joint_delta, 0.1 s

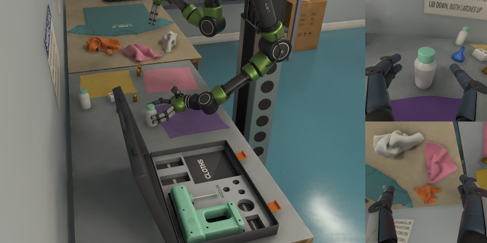R joints 48 -12 133 -38 -81 -120, 278 -549 243, 18 -29 -94, 36 91 -21, 126, tips 0 -75 146, 12 74 147, -12 74 147. L joints 4 -32 90 107 -47 -25, 404 159 63, 97 0 -24, 0 -100 0, 99, tips 0 58 145, 12 -57 147, -12 -58 147. Torso joints 726. Base. Camera 563 1454 884, -18 -81 -56, -98 22 0

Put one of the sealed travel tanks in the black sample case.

L499502492506499492475t500486500i500513500m500513500
